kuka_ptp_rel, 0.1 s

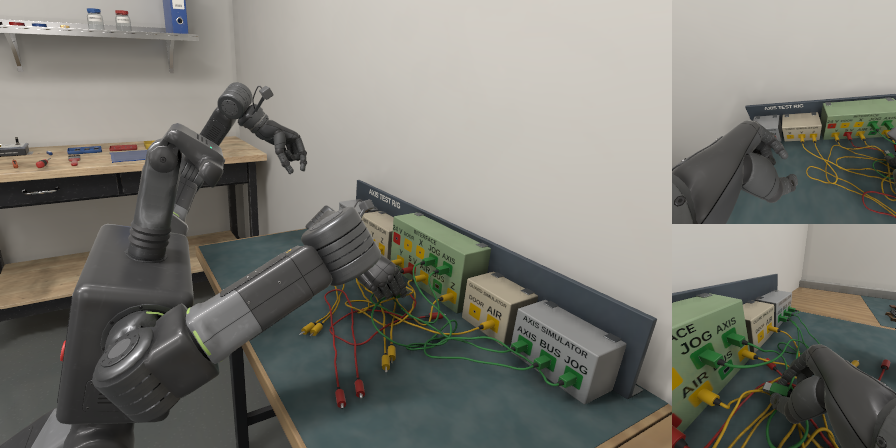R joints 134 0 -110 88 76 -104 168, 599 -7 48, 56 4 -83, 21 -97 10, 4, tips 18 33 124, 16 58 125, 7 45 63, -10 43 56, -22 41 51. L joints 150 70 -77 108 97 -100 77, 447 310 273, 21 -43 -88, -89 -45 0, 14, tips 15 -26 125, 15 -67 125, 6 -43 74, -10 -40 66, -21 -39 60. Torso joints 117. Base. Camera 167 -760 531, 32 88 -35, 94 -34 2

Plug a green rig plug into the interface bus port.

R: PTP_REL {A1 -2.21, A2 -0.91, A3 1.44, A4 -4.44, A5 -2.92, A6 -0.65, A7 -2.58}
R: GRIP(0.0)
R: SET_thumb({thumb_x 0.8, thumb_y 2.7, thumb_z -0.6})
R: SET_index({index_x 0.8, index_y -2.2, index_z -0.9})
L: PTP_REL {A1 0.22, A2 -0.15, A3 0.12, A4 -0.18, A5 0.06, A6 -0.21, A7 0.00}
SET_torso({t1 -1.1})
